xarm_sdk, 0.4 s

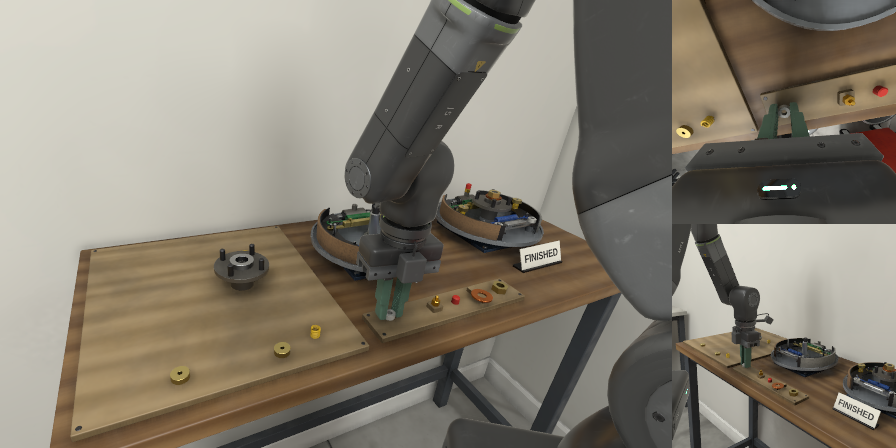R 346 198 21, 0 0 -100, 45 -89 0, 17. Base. Camera -142 242 386, 90 9 -43, 15 -99 9
arm.set_servo_cartesian([346.4, 197.9, 20.8, -180.0, 0.0, 26.9])
arm.set_gripper_position(128)
base.move(0.0, 0.0, 0.0)

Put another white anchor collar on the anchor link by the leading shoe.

arm.set_servo_cartesian([403.1, 217.8, 79.9, -180.0, 0.0, 5.7])
arm.set_gripper_position(3)
base.move(0.1, -0.1, 0.0)
